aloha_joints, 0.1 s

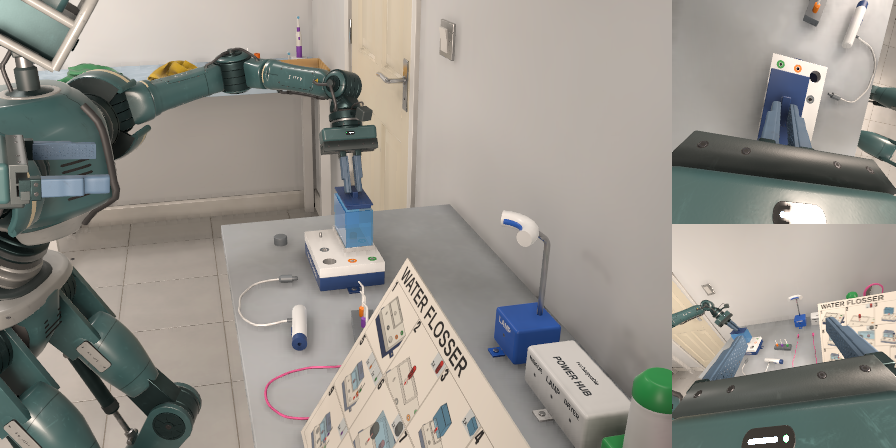R joints 15 52 61 130 -75 89 3, 322 -363 408, 83 54 -13, 54 -84 -4, 110. L joints 102 52 -100 83 -65 70 -42, 554 239 166, 16 -42 -89, -93 -36 0, 11. Torso joints 332. Base. Camera 750 -1146 696, -15 90 -40, 99 16 -1
[1.778, 0.910, -1.741, 1.450, -1.136, 1.223, -0.729, 0.10, 0.268, 0.900, 1.057, 2.264, -1.307, 1.553, 0.044, 1.00, 0.332, 0.000, 0.000, 0.000]

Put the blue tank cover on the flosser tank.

[1.767, 0.912, -1.743, 1.453, -1.140, 1.212, -0.732, 0.08, 0.268, 0.900, 1.057, 2.264, -1.307, 1.553, 0.044, 1.00, 0.332, 0.000, 0.000, 0.000]
